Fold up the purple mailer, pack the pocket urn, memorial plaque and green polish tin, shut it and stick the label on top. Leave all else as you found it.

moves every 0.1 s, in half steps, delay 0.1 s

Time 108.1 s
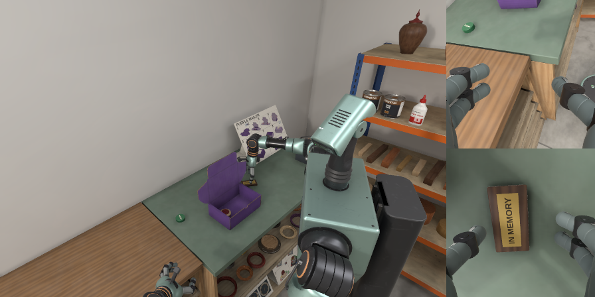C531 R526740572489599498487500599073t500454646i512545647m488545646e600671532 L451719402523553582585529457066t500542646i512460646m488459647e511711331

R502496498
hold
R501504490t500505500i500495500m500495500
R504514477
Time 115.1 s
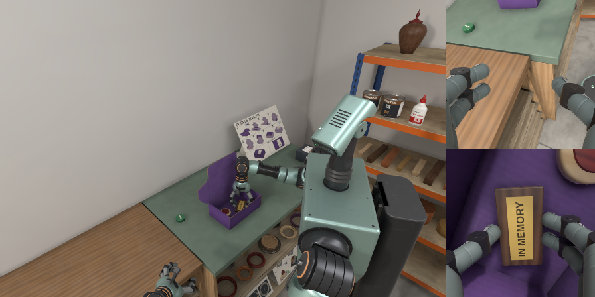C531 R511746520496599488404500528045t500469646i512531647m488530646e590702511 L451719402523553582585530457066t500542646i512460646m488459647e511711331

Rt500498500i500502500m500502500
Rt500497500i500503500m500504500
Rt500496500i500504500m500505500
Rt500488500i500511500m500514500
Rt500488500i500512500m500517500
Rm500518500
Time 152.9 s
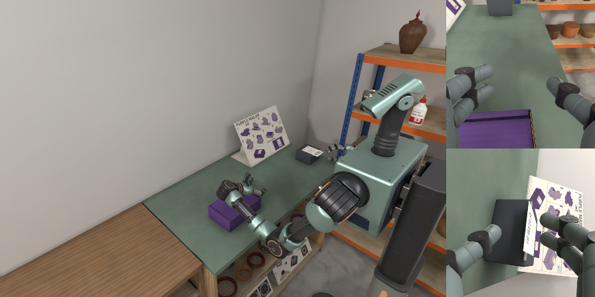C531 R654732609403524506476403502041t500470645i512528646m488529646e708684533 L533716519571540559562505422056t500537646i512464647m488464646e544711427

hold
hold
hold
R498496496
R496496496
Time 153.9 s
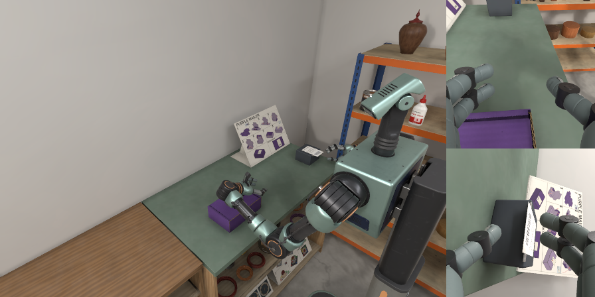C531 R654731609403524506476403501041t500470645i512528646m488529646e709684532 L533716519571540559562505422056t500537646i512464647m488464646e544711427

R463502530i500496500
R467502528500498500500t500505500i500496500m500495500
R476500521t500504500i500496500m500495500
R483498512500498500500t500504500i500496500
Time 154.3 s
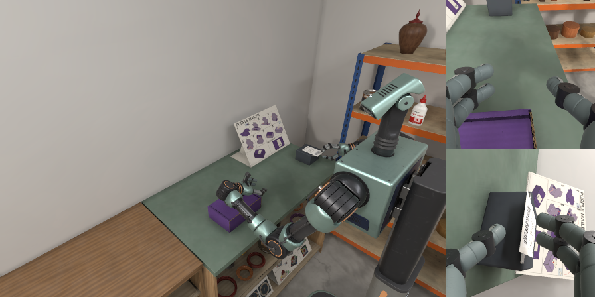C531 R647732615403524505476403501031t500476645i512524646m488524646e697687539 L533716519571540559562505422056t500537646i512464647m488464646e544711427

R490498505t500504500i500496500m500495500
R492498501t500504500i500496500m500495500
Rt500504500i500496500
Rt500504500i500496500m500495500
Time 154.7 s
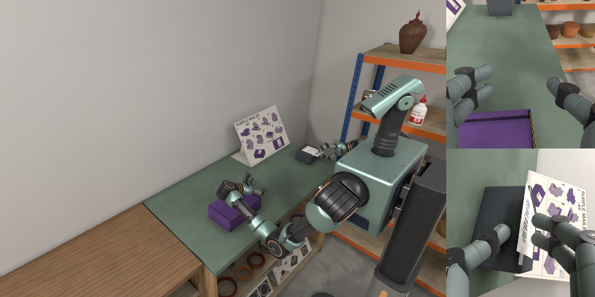C531 R644733618403524504476403501021t500481645i512519646m488518646e690686543 L533716519570540559562505422056t500537646i512464647m488464646e544711427

Rt500504500i500496500m500495500
Rt500504500i500496500m500495500
Rt500504500i500496500m500495500
Rt500504500i500496500m500495500
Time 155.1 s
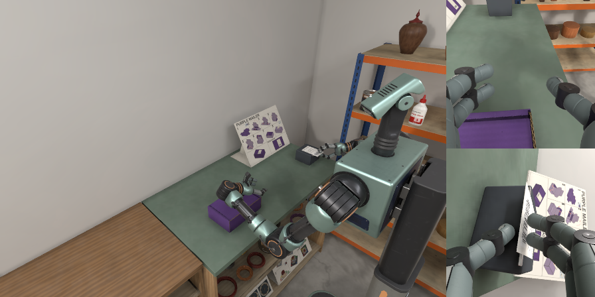C531 R644733618403524504476403501011t500486645i512514646m488512647e690686543 L533716519571540559562505422056t500537646i512464647m488464646e544711427

R500494498t500504500i500496500m500495500
R500490498t500504500i500496500m500500499
R500482498t500504500i500496500m500501499
R502472496t500504500i500496500m500502500
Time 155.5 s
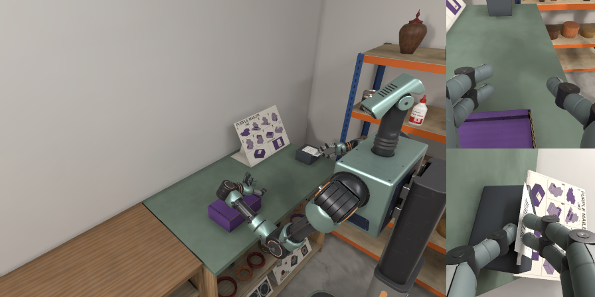C531 R644732618403524504476403501002t500490645i512510646m488509647e691686543 L533716519571540559562505422056t500537646i512464647m488464646e544711427

R502460496i500496500
R502450496t500502499i500499499m500499500
R501438494t500505497i500497498m500496498
R499436494t500508496i500495497m500493497
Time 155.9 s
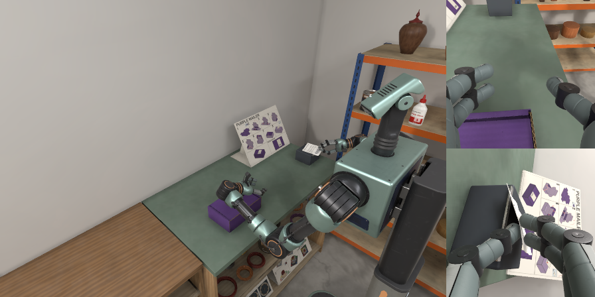C531 R644725618403524504476403501000t500493646i512507646m488510647e698685540 L533716519571540559562505422056t500537646i512464647m488464646e544711427

R498458496
Ri500494498
R498496498m500495498
Ri500493497
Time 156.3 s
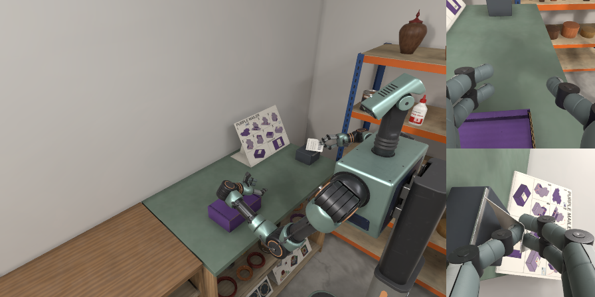C531 R644717618403524504476403501000t500495644i512506646m488508645e704681539 L533716519571540559562505422056t500537646i512464647m488464646e544711427

Rt500506497m500494498 B500501500
Rt500507497 B498507501
B495519503
B491534506
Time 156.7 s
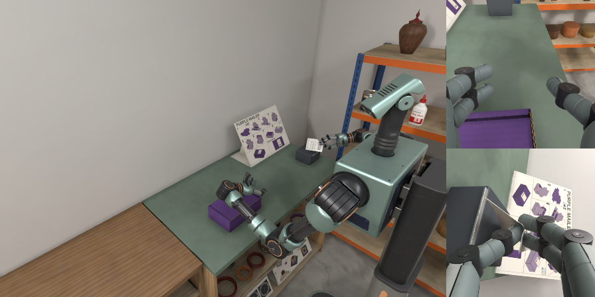C531 R644717618403524504476403501000t500495644i512506645m488508645e704681538 L533716518570540559562505422056t500537646i512464647m488464646e544711426

Rt500506497i500496498m500495498 B488545508
R494490485t500504498i500500501m500494498 B485554510
R499494490502500498500i500499500m500493498 B484559510
Rt500505498i500497499 B484559510
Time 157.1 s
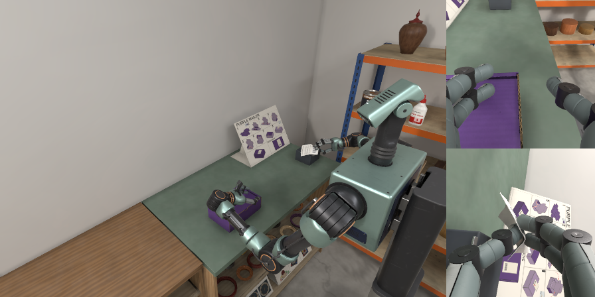C531 R629716602403524501476403501000t500495644i512504645m488510646e692681524 L520716500569540560564505423056t500537646i512464647m488464646e533711408

Rm500494498 B484556510
B487548509
B490539507
B493526505
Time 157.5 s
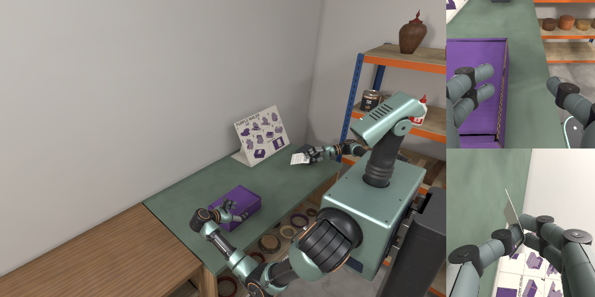C531 R610716580403524499476403500000t500494645i512505646m488509646e675681504 L505716475567540562566505425056t500537646i512464647m488464646e521711384

B496513503
hold
hold
hold
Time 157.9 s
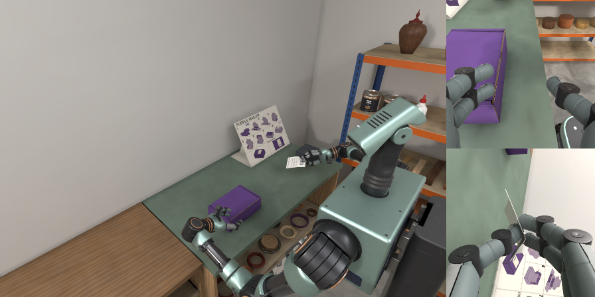C531 R604716573403524498476403499000t500494645i512505646m488509646e670681498 L500716467567539563567505426056t500537646i512464647m488464646e517711377

Ri500495498m500495498
hold
hold
hold
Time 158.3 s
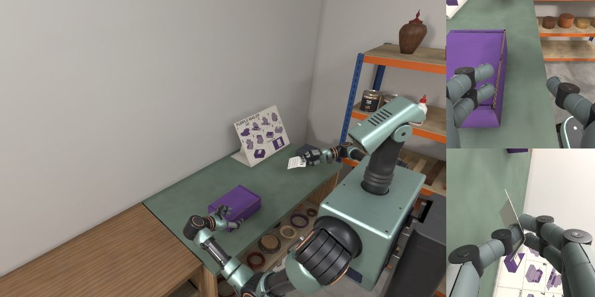C531 R605717574403524497476403499000t500494645i512505646m488509646e670681499 L501716468567540563567505426056t500537646i512464647m488464646e517711377

hold
hold
R463496472500502502500 L486500536495490492500t500498500i500502500m500502500
R425492442500502504500 L470502572490480485500t500490500i500510500m500510500
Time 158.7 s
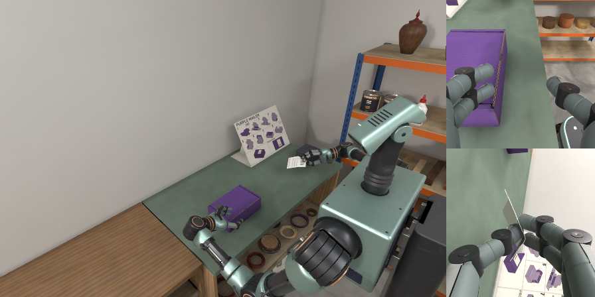C531 R605717574403524498476403500000t500494645i512505646m488509646e670681499 L501716468567540563567505426056t500537646i512464647m488464646e517711377

R407494426500502504500 L462504591486474481500t500488500i500512500m500512500
R406492428501502506500t500507497i500494497m500494498 L462506595486472481500t500488500i500512500m500512500
R403492426501502506500t500508496i500493496m500493497 L462504599486472481500t500487500i500513500m500512500
R401492424501502506500i500492496 L460502597486472481500t500487500i500512500m500512500
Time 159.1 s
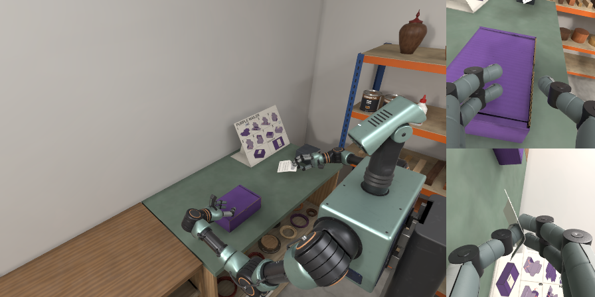C531 R587716561402521499479402500000t500495645i512505646m488509646e678683492 L493717486561538570578489438034t500526646i512475647m488475646e514704390

R403494426501502506500 L473500563491480487500t500489500i500512500m500512500
R401492424501502506500t500505498i500495498m500495498 Lt500494500i500506500m500505500
R403490426501502506500t500506497 Lt500497500i500505500m500505500
R403490424501502506500t500507497i500494497m500494497 Lt500496498i500503498m500503499
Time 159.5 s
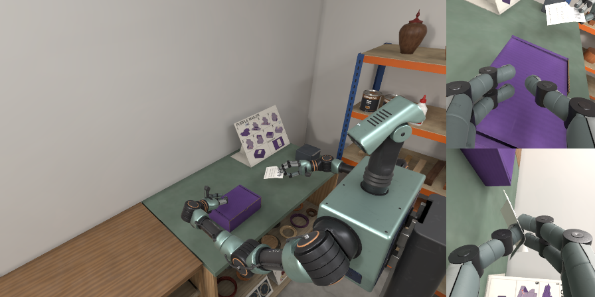C531 R566715546401517501483401500000t500495645i512505645m488509646e675692486 L488718501555537575584477450008t500513646i512487647m488487647e511696399

R404492428501504506500t500508496i500493496m500493497 L500498498t500499500i500502500m500503500
R406494430 Lm500501500
R406494430500502504500
R404494428501502506500
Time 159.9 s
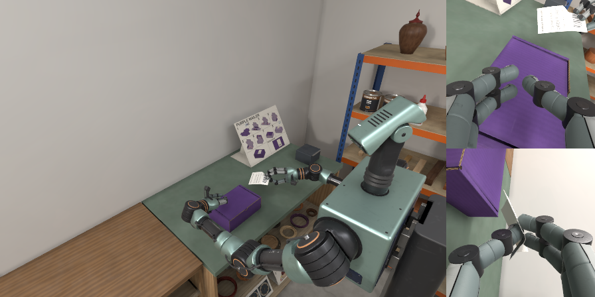C531 R544713531401513503487401500000t500495645i512505645m488509646e661707475 L488718501554537575584478451004t500511645i512490647m488490646e511696399

R403494426501502506500t500506497i500493497
R406494428500502504500t500507497
R421494440 L502498496
R438496452500500502500t500505498i500495498m500495498
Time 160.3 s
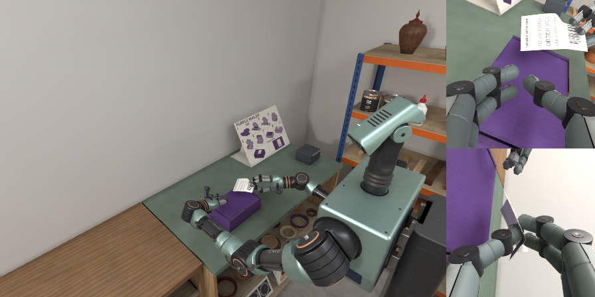C531 R523712516400508505492400500000t500495645i512505645m488509646e639719459 L487718501554537575584478451004t500511646i512490647m488490647e511697399

R467498473500500502500t500504498
R489498489
hold
hold
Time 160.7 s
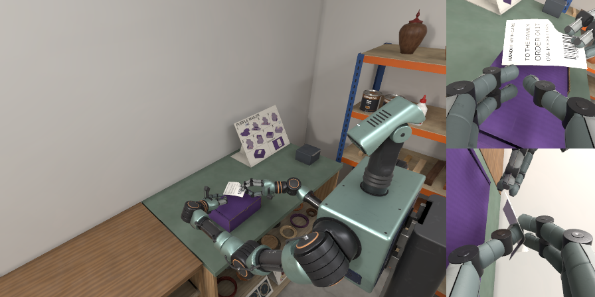C531 R514712509400507506493400500000t500494645i512505645m488509646e629720451 L487718501554537575584478451004t500511646i512490647m488490647e511697399

R502498498
hold
R502498498
R504500498 L500496496
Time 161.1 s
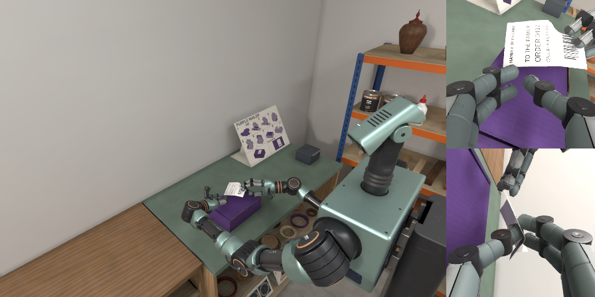C531 R514712509400507506493400500000t500494645i512505645m488509646e629720451 L487718501554537575584478451004t500511646i512490647m488490647e511697399

hold
hold
hold
Rt500503499i500497499m500497499 L510492517
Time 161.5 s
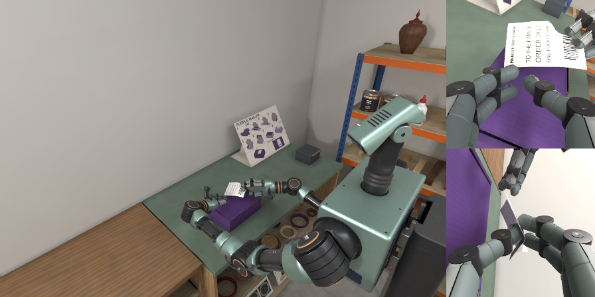C531 R515712509400507506493400500000t500494645i512505645m488509646e629720451 L487718501554537575584478451004t500511646i512490647m488490647e511697399

Rt500501500i500499500m500499500 L520486538
R502502500500500498500t500499500i500501500m500501500 L535484546
R502508500500500496500t500497500i500503500m500503500 L547488545
R502512498499500494500t500496500i500504500m500504500 L549494541
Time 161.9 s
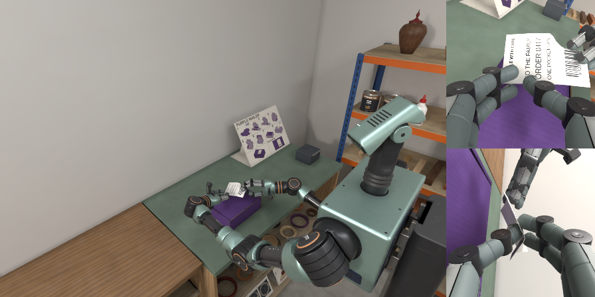C531 R514713509400508506492400500000t500494645i512505646m488509646e629720451 L491716507554537575584478451004t500511646i512490647m488490647e512694403

R502518496501500490500t500492500i500507500m500507500 L544502535
R501522494500500482500t500491500i500507501m500504500 L533516527
R499522494499500472500t500491500i500506501 L526528517
R499518494498500466500t500493500m500501500 L517536508
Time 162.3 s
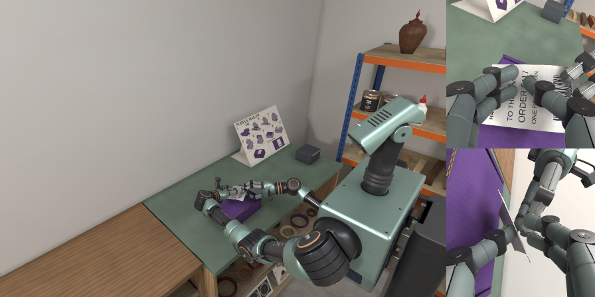C531 R515717509401516505484401500010t500486645i512511646m488515646e629720450 L500717516554537575584478451004t500511646i512490647m488490647e517692408

R501514494498500466500 L512538503
R502506496500500478500 L508532497
Ri500501500 L505524493
R502498498500500498500t500501500 L505514493
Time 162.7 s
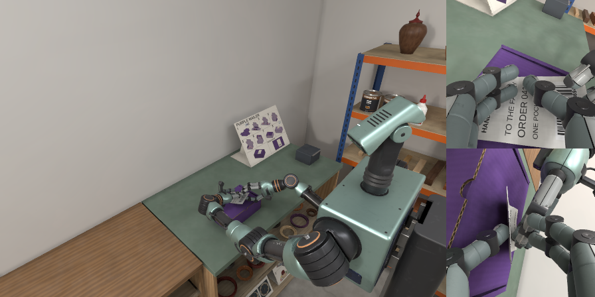C531 R515721508407537505463407502018t500480645i512515646m488515646e624720451 L503725517554537575584478451004t500511646i512490647m488490647e518692409

L506508495
R504498498t500503500 L504508496
R506498497
R510498495t500504500
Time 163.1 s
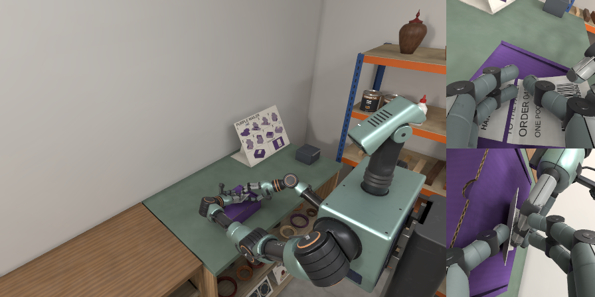C531 R515721508407538505462407502019t500480645i512515646m488516646e624720451 L503726517554537576584478451004t500511646i512490647m488490646e518692409

R509498493t500504500
R511498493t500504500
R511498493 Lm500495503
R513496491t500504499 Lm500494503
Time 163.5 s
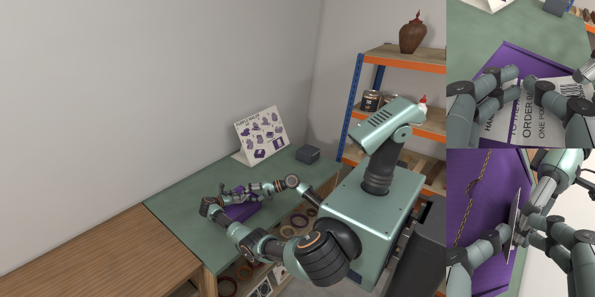C531 R516721507407538505463407502017t500481647i512515646m488516646e626720450 L503727517554537576584478451002t500511646i512490647m488494645e518692409

R517496490t500504499 Lm500493503
R521498490 Lm500492503
R529498487t500504498 Lm500490504
R543496487 Lm500488504
